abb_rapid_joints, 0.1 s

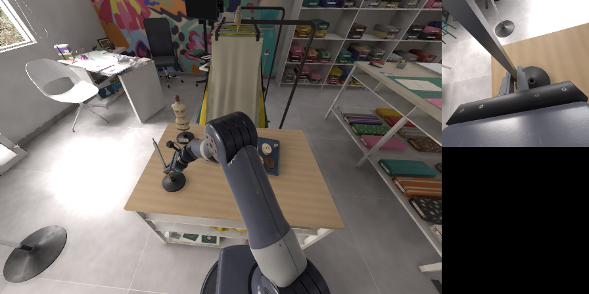R joints -37 53 78 68 43 72, 450 473 910, -7 74 -67, 100 9 -1, 10. Torso joints 507. Base. Head 6 45. Camera 22 163 1534, 70 7 -71, 10 -100 0
MoveAbsJ [-37.1,53.4,77.5,68.4,42.9,71.7], vmax, fine, tool0;
g_MoveTo 9.6;
Set_torso [506.9];
Set_base [0.0,0.0,0.0];
Set_head [5.6,45.5];

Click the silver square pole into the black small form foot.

MoveAbsJ [-35.2,57.2,69.6,62.5,51.1,72.4], vmax, fine, tool0;
g_MoveTo 0.1;
